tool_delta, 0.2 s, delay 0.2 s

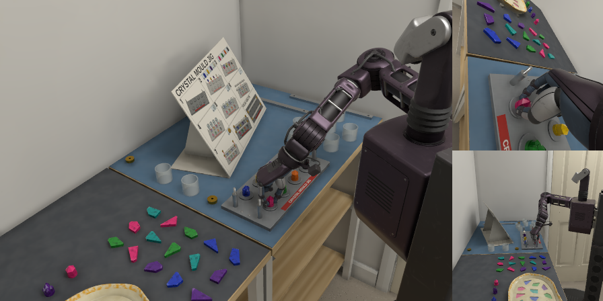R 71 725 818, 0 100 0, -99 0 -14, 4, tips 14 27 104, 20 49 105, 5 38 52, -8 36 47, -18 35 43. Base. Camera 759, -3 57 82, 100 6 0

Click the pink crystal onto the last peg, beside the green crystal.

R501500500500500500496t503520492i497482491m500500500r500500500l500500500 B500500500
